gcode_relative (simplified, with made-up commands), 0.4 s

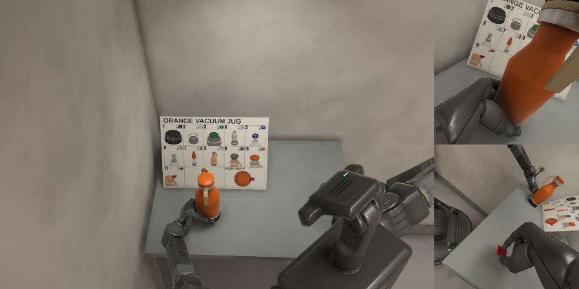R 171 -348 41, 1 3 -100, 62 78 3, 4, tips 14 31 124, 18 56 125, 6 44 69, -10 40 61, -21 40 55. L 567 -40 25, -22 -78 -59, -96 26 1, 85, tips 15 2 125, 25 -97 126, 6 -97 125, -10 -43 56, -22 -42 51. Base. Camera -180 473 1418, 53 -41 -74, -65 -76 -4

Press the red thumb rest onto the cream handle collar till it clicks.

T1 G91 G1 X50.8 Y-19.0 Z78.7 A6.2 B1.0 C0.7 S0.0
T1 M100 (thumb) 1.4 0.6 -0.5
T1 M100 (middle) 0.0 0.0 -2.8
T1 M100 (ring) 0.1 0.9 -3.0
T1 M100 (little) -0.7 0.5 -2.5
T2 G91 G1 X0.0 Y0.0 Z0.0 A0.0 B0.0 C0.0 S69.2
T2 M100 (thumb) 1.4 -0.1 -0.8
T2 M100 (index) -0.4 -1.6 -0.6
